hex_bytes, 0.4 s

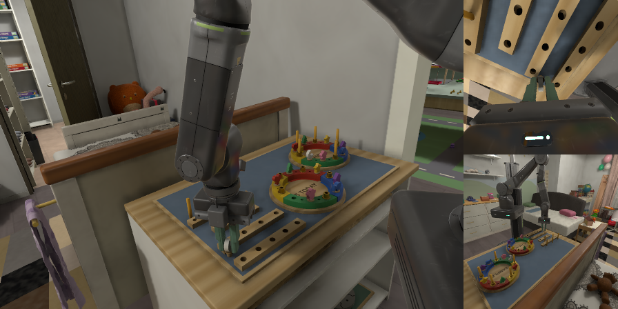R -41 400 468, 0 100 0, 95 0 -32, 17. Base. Camera 439, -3 39 92, 100 9 0

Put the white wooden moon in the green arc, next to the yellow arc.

8067FF795800800800FFF800800800
